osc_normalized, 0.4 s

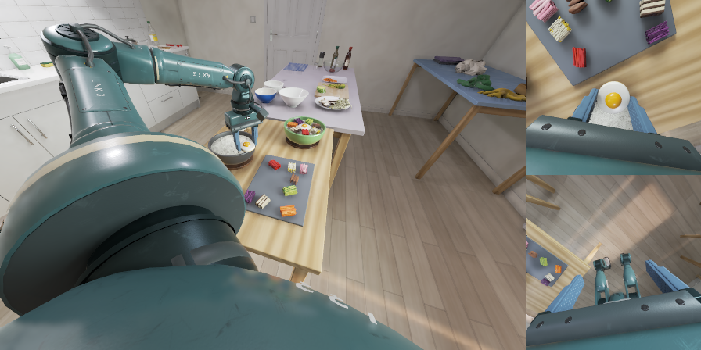R 410 -73 350, 0 0 -100, 0 -100 0, 110. L 344 520 123, 2 -1 -100, -100 9 -2, 54. Base. Head 53 43. Camera 79 67 463, 44 59 -68, 80 -60 0

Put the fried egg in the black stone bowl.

[0.000, 0.000, 0.000, 0.000, 0.000, 0.000, -1.00, -0.012, 0.452, -0.008, -0.007, 0.008, 0.419, 0.03, 0.000, 0.000, 0.000, 0.000, 0.000]
